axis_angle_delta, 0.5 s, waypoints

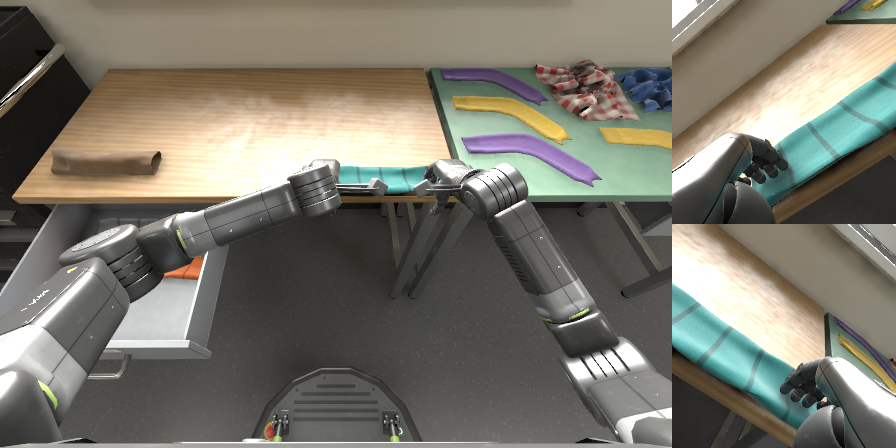R 538 -220 790, 17 5 -98, 99 0 17, 70, tips 15 4 124, 21 89 125, 3 90 126, -13 90 122, -27 88 110. L 538 8 791, 16 -5 -99, -99 0 -16, 70, tips 15 -4 124, 21 -89 125, 4 -89 125, -13 -90 122, -27 -88 110. Base. Head 0 52. Camera 106 -1 1323, 55 0 -84, 0 -100 0

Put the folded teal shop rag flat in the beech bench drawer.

right position: -1.8 0.0 -0.9; rotation: -0.01 -1.00 0.00 9.9; gripper: 7.0; thumb: 0.0 0.0 0.0; index: 0.0 0.0 0.0; middle: 0.0 -0.1 0.0; ring: 0.0 0.0 0.0; little: -0.1 0.3 -0.1
left position: -1.8 0.0 -0.9; rotation: 0.02 -1.00 0.00 10.0; thumb: 0.0 0.0 0.0; index: 0.0 0.0 0.0; middle: 0.0 0.1 0.0; ring: 0.0 0.0 0.0; little: -0.1 -0.3 -0.1
base: 0.0 0.0 0.0
head: -0.1 0.0
